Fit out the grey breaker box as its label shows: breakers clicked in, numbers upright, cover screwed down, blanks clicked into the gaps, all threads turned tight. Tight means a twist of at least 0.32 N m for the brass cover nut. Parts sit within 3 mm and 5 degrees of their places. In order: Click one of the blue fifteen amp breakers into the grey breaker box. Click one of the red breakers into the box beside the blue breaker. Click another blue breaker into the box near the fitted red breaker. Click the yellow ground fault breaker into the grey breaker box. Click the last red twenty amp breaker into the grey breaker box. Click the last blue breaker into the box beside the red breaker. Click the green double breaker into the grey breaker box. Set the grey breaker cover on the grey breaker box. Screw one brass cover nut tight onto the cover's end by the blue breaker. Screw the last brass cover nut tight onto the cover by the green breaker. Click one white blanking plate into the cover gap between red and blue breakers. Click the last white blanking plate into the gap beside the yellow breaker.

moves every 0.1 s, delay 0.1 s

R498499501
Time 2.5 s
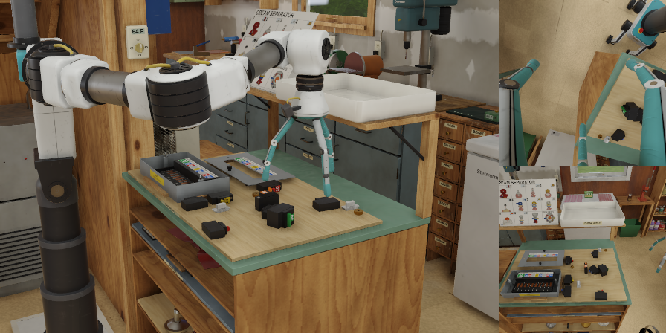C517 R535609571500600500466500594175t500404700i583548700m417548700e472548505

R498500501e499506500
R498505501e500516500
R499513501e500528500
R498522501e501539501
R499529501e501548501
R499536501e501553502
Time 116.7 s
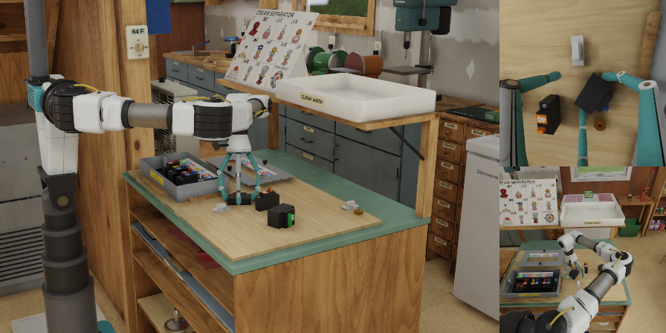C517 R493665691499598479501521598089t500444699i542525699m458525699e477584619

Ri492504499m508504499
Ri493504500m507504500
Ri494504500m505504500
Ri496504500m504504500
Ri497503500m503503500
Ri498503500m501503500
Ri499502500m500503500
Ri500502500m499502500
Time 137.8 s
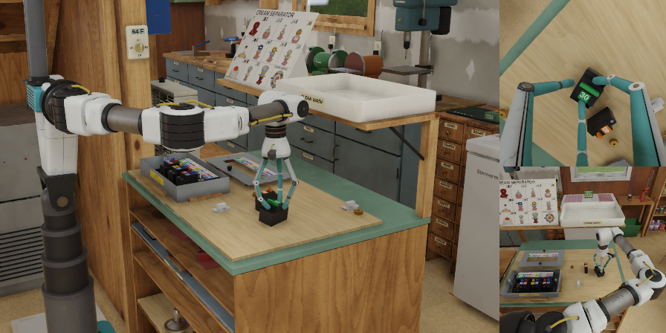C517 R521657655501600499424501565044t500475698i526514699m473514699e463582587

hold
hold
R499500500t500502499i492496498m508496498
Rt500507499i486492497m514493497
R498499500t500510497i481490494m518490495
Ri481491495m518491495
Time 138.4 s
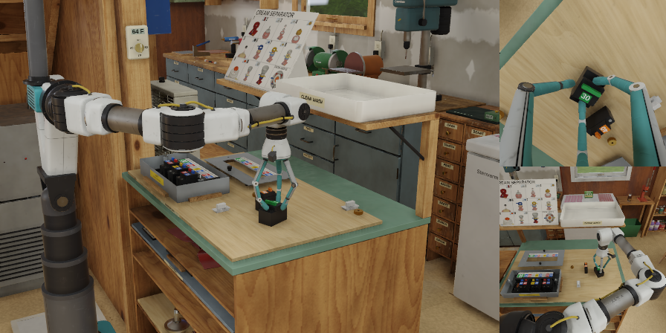C517 R521657655500600500424500565039t500480697i525513699m473513699e463582587

Rm519492495
Rt500504499
R499498500m519493495
R499496500
R499491500
R499482500
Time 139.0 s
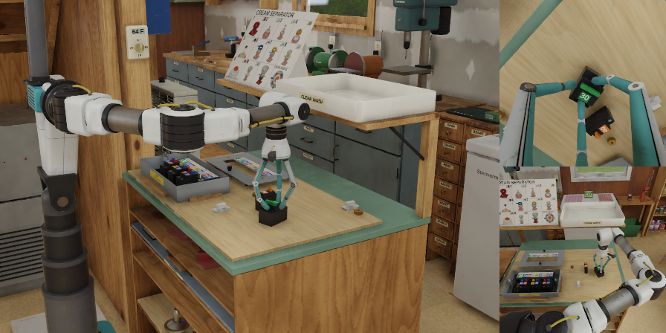C517 R521657655500600500424500565038t500481697i525511699m473512699e463582587

R499468501i481494495m518494495
R498457501
R498452501
R498454501m519494495
R498466501
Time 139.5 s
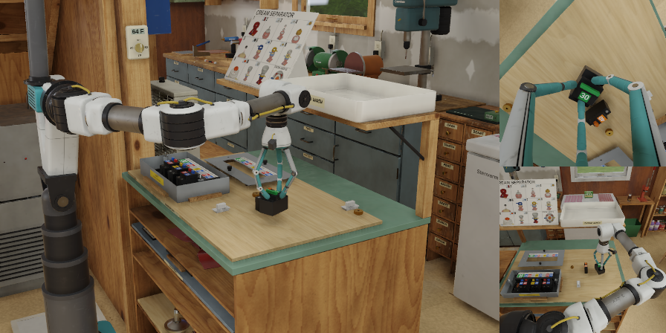C517 R521647655500600500424500565038t500481697i525511699m473512699e463579587

hold
hold
Ri481495495
hold
hold
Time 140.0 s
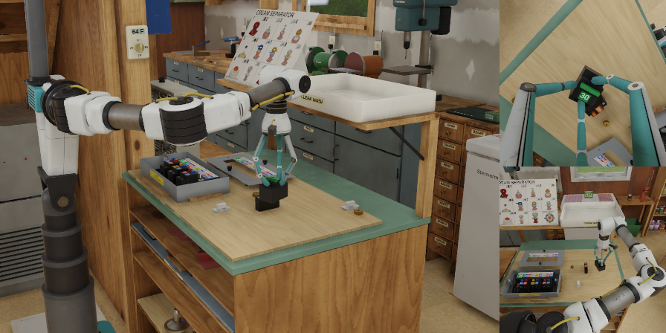C517 R521639655500600500424500565038t500481697i525511699m473512699e463577588

R495488506500497500500
R489481512500492500500
R478480527500482500500e505492507
R466486540500473500500m519495495
R456492553500465500500
R450495562500459500500
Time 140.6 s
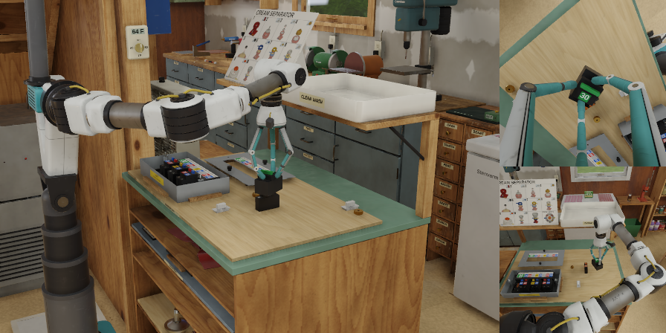C517 R516634661500600500415500553038t500481697i525511699m473512699e464576590

R446497566500456501500i480495495
R444498568500454501500
R444498568500454501500e520495540
R444497568500454500500
R444497568500454500500
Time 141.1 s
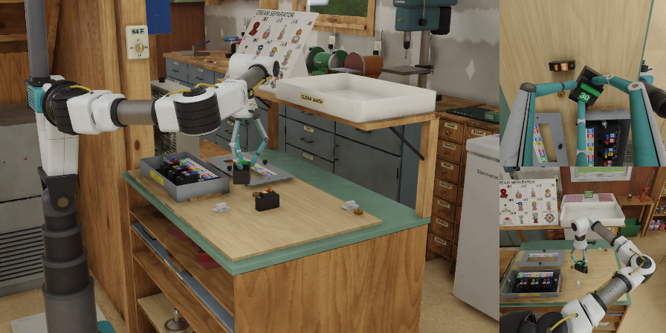C517 R496634685500600499400500499038t500481697i525511699m473512699e471574602

R443497568500454501500t500504499
R444497568500454501500
R444497568500454501500
R444498568500454501500e512496566
R444498568501454501500e508494568
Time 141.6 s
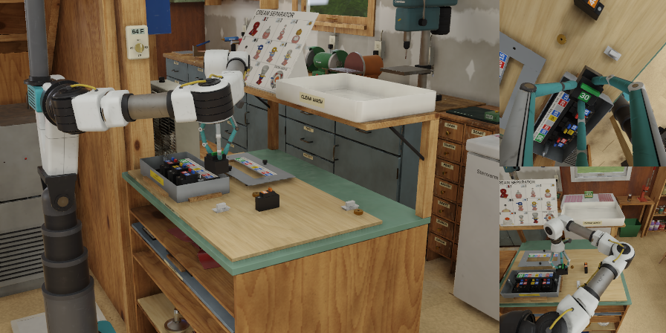C517 R475633710500600499418499442038t500481697i525511699m473512699e478572624

R444498568501454501500e504496572
R444497568501454501500e500497573
R444497567500454501500
R444497567500454500500m520495495
R444498568500454500500
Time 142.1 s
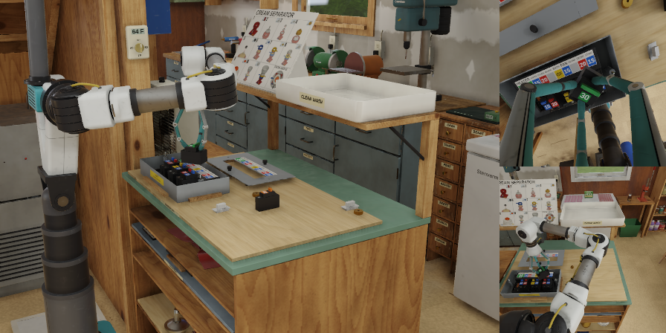C517 R454633736500600499467499406038t500481697i525511699m473512699e479570653

R444498568501455500500
R446498565501456501500
R449498560501459501500
R457502550501465501500
R466509539501473500500
